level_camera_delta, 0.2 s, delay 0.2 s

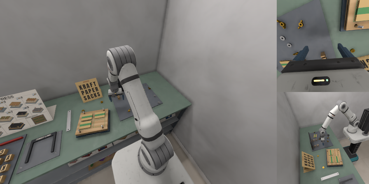R -198 666 557, 0 100 -1, -98 0 -20, 102. Base. Camera 1644, 0 71 70, 100 0 0

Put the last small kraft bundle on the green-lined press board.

R579514573500500500500 B500500500
